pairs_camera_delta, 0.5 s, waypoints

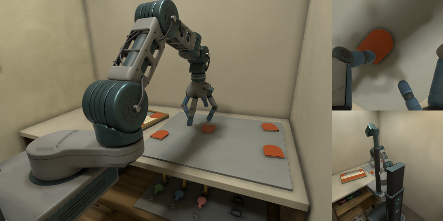R 145 25 868, 7 95 32, -90 -8 43, 66, tips 0 -43 157, 124 0 138, 0 43 157, -124 0 138. Base. Camera 379, -5 -94 -33

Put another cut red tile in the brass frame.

position x=+37 y=+20 z=-22 rotation rx=+0.5 ry=-2.0 rz=+0.3 grip=-1 thumb thumb_x=+0 thumb_y=-1 thumb_z=+0 index index_x=-1 index_y=+0 index_z=+1 middle middle_x=+0 middle_y=+0 middle_z=+0 ring ring_x=+0 ring_y=+0 ring_z=+0 | base forward=+0 left=+0 turn_left=+0.0
